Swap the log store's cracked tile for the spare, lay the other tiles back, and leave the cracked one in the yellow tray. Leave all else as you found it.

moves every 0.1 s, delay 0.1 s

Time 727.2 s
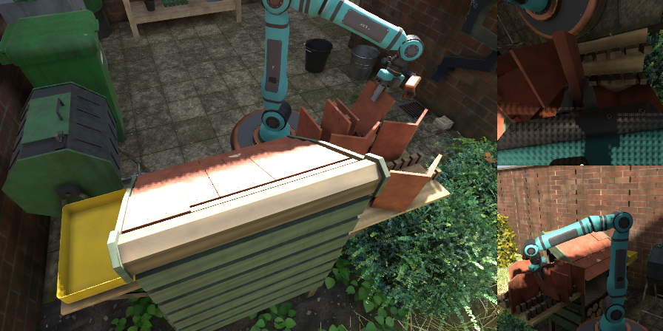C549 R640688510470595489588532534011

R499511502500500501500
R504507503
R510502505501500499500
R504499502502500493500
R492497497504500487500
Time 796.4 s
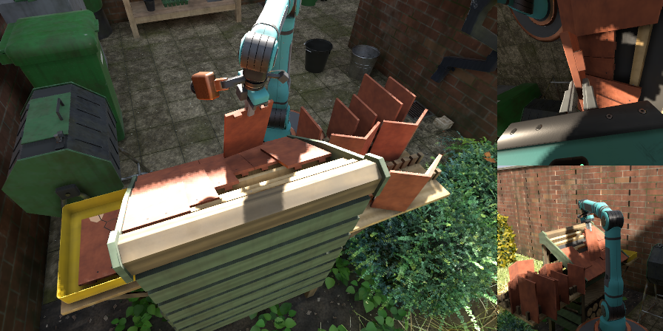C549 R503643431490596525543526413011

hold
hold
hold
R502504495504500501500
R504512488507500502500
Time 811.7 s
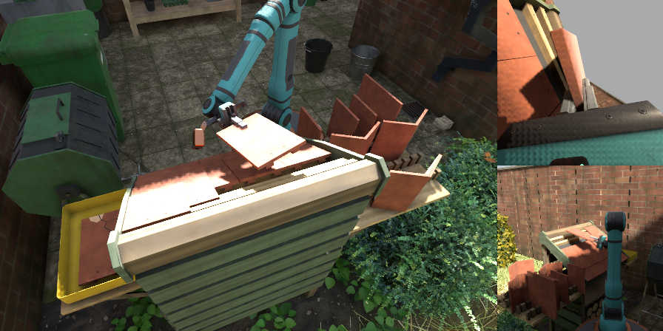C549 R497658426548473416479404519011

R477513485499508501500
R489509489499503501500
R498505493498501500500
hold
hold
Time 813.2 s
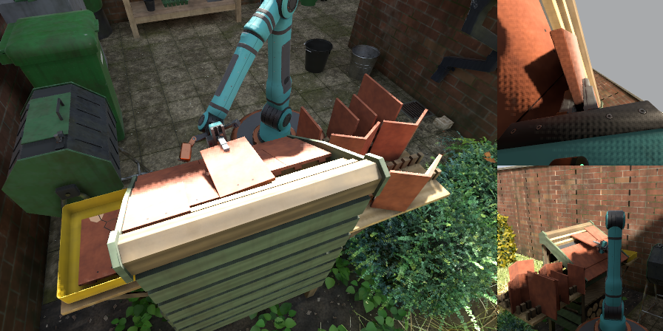C549 R485672415535475410485403521011

R502505500495502504500
R501504504500501502513
R499501507506501503500
R498501509512500505514
R497504510515501506500
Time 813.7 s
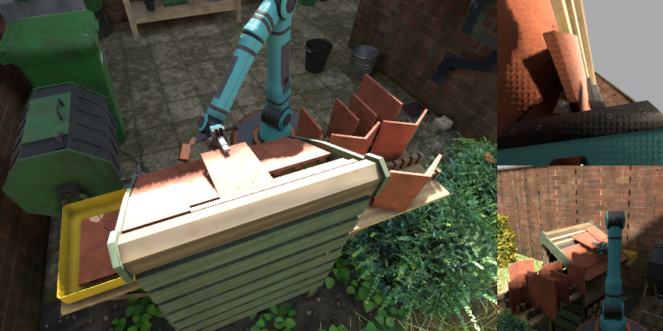C549 R485675415535478409492402521025

R497508510517501506510
R497511510518501506500
R497512510518500507503
R497513508518500507500
R498514506519500507500
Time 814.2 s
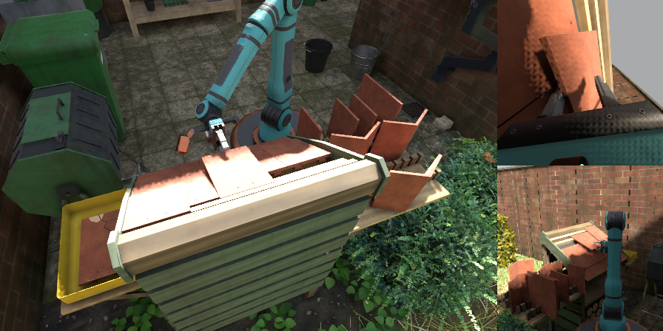C549 R484679419536505407502400495052

R499514504519500507500
R500514502520500507500
R500512500519500507500
R501510499519500507500
R501507499519500507500
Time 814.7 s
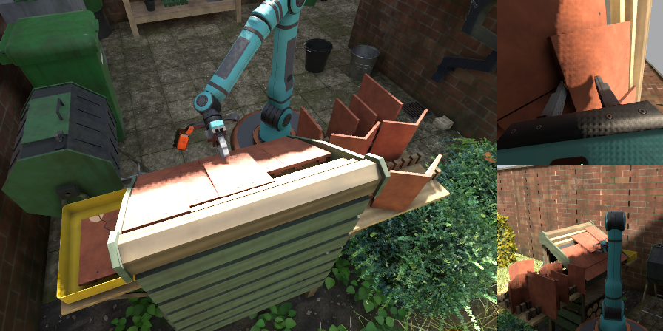C549 R483687420533537413513407465052

R501504499518500507500
R501501500511500505500
R501499500505500502500
hold
hold
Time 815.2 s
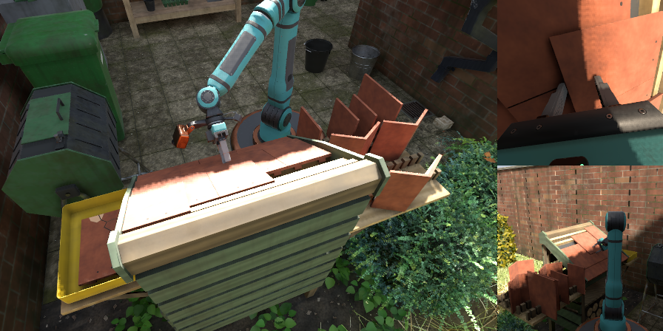C549 R483689419529559424521419445052

hold
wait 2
R501500501
hold
R501500500
R501499500
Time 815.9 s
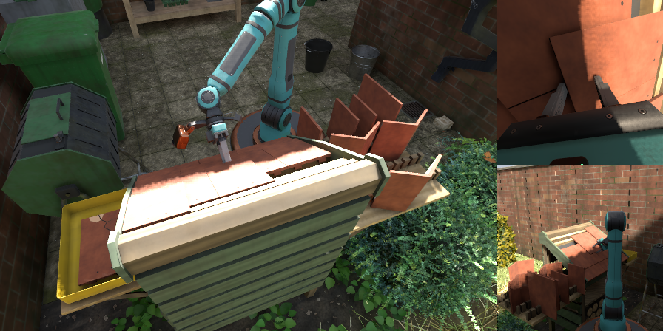C549 R483689419529559425521419445052

hold
hold
R499499506
R497498512
R494491519
R496483524500499501490
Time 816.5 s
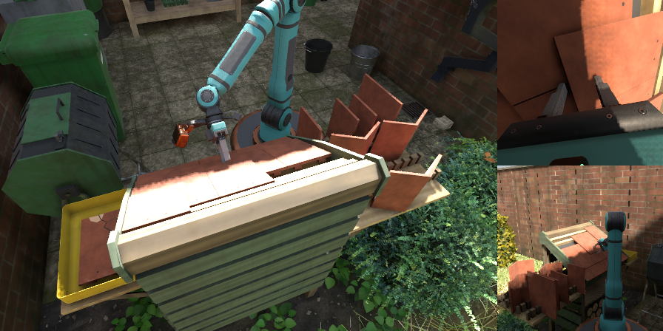C549 R483689422529559424521419445052

R513478531502495503500
R535479536504491506500
R553484535505488508500
R561489533505486509500
R563493531506485509500
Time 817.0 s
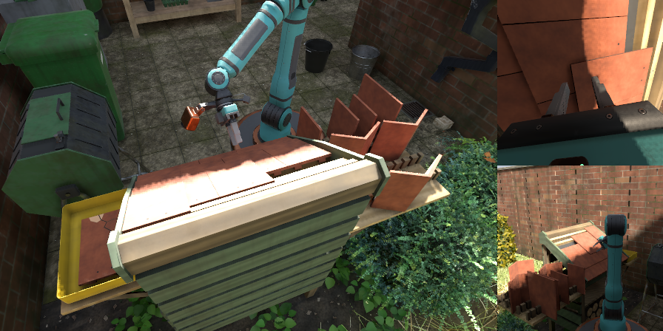C549 R495681437533565431534424445042

R563494531506484509500
R563494531506484509500
R564494531505484509500
R564493531505483509500
R563492531504483508500
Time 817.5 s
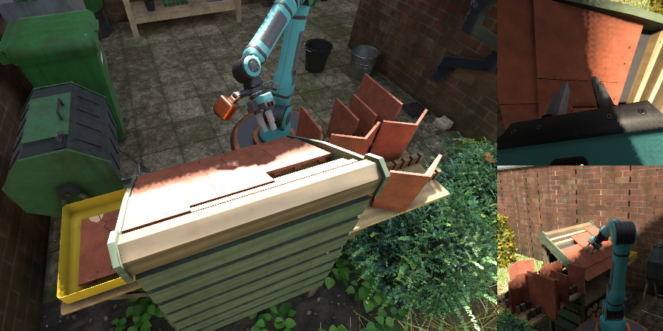C549 R525678452537576446558436450042

R562492531504483508500
R561492531504484507500
R558492529504485506500
R554493528505485506500
R552493527504485506500
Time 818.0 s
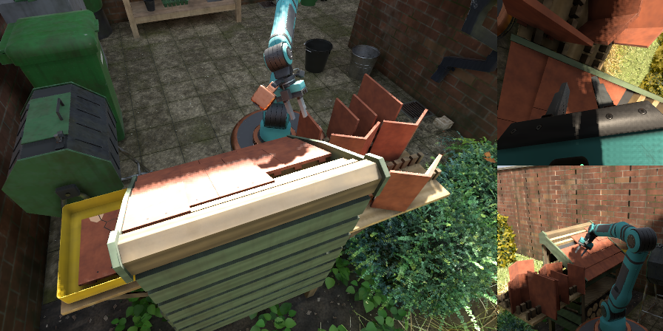C549 R554675466538584461577448464042

R550494526504486506500
R548494526504487505500
R547494525504487505500
R546494525504488505500
R546495526503488506500
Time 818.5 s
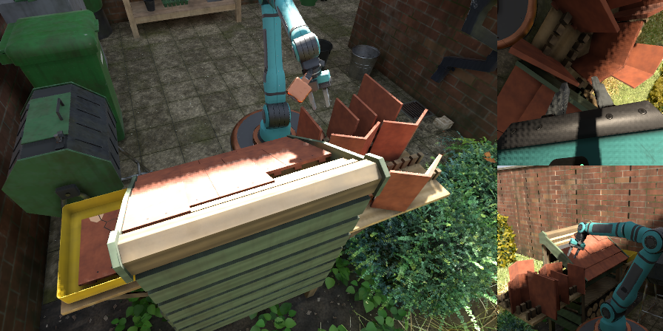C549 R576672479536590475589459480042

R546495526503488506500
R546495526503488506500
R546495525503488506500
R546495525503488506500
R546495525503488506500
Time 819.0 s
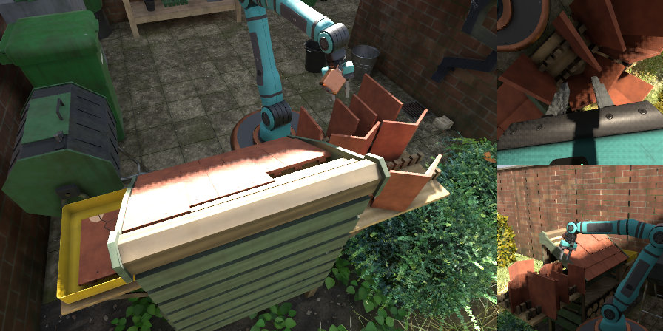C549 R597670491529594485595470496042

R547495526503488507500
R549496527503488508500
R553496528503487509500
R558497529503486509500
R562499530504486510500
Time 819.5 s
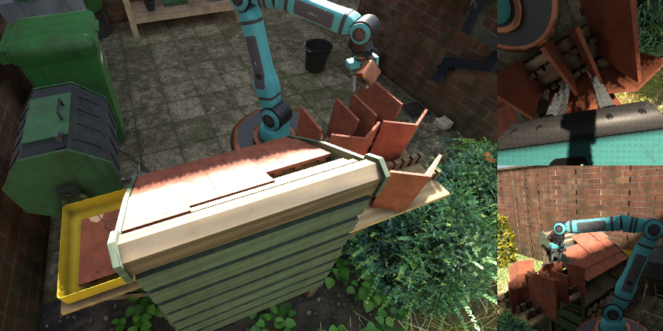C549 R619668504518598492598483514042

R562502531504486511500
R557506529504487511500
R545509523503490508500
R532511517502493505500
R518511511502496503500
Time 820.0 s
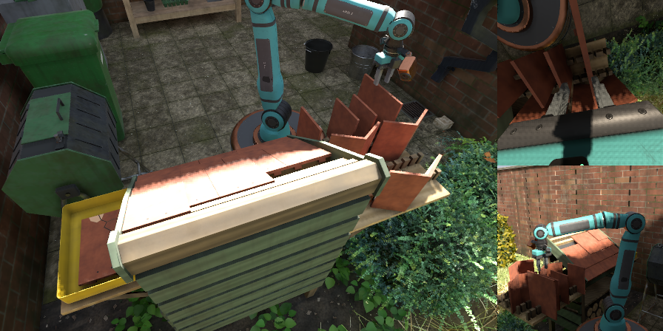C549 R644670516502600499594498533042

R509509507
R504505503
hold
R500499501500500500500
hold
R500501501
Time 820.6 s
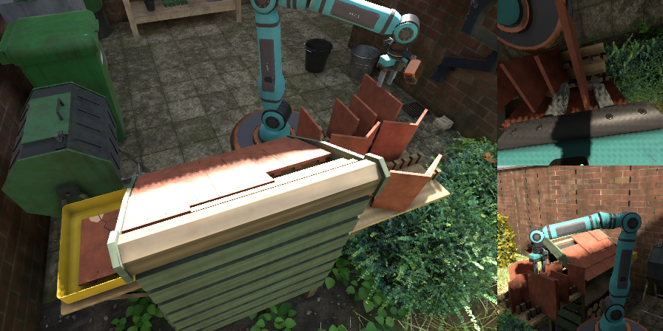C549 R647674518500600500593500535042

R500518500
R500537500500500500494
R500543500
R500536500500500500487
R500523501
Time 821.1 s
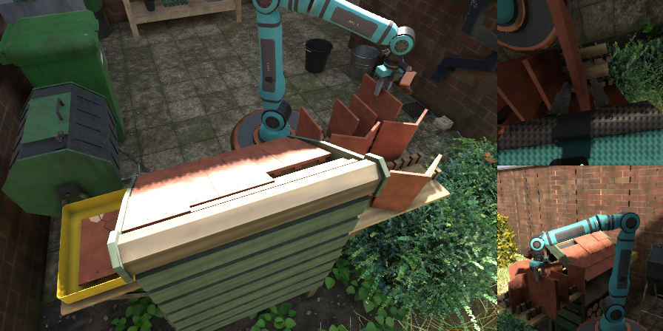C549 R648686518500600500593500535028

R499513501
hold
hold
R500499501
R500499501500500500494
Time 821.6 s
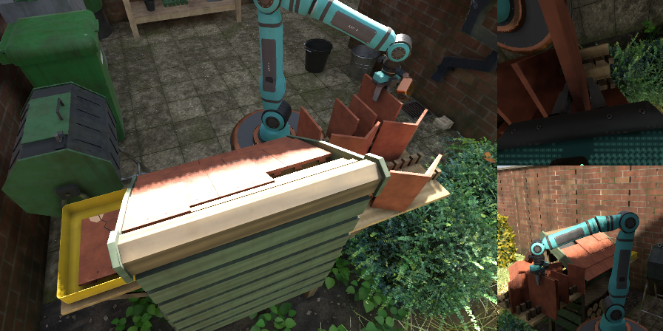C549 R647691518500600500593500535028

hold
hold
hold
R500499501500500500478
hold
hold
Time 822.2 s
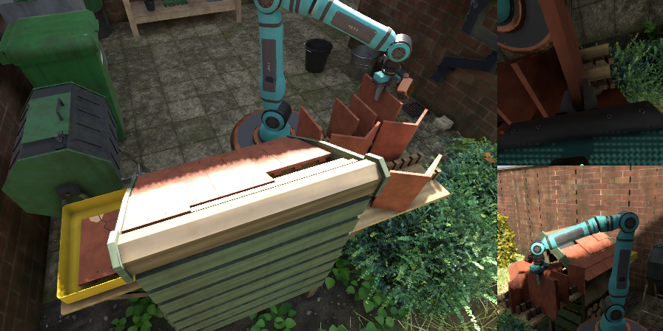C549 R648691518500600500594500535011

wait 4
R499497501
R499494501
R500484501
R500470501
R500455501499500499500
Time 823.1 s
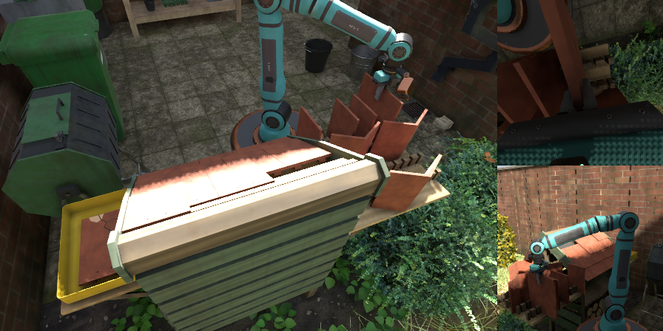C549 R648689518499600501594501535011

R498442500499500498500
R488437496499501493500
R476439492500501486500
R463448489501503480500
R457456489503504478500
